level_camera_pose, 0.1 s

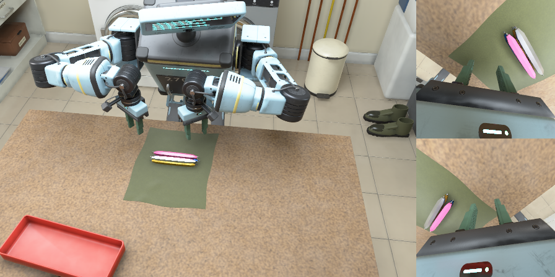R -249 917 979, 0 100 0, -73 -1 69, 40. L -36 926 961, 0 100 -1, -88 -1 -47, 51. Base. Camera 995, 0 70 71, 100 -1 0
R438729495500600500427499569040 L491732490500600499412499453051 B500500500

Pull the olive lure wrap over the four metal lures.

R447731504499600500409499541040 L497732497501600500401501484040
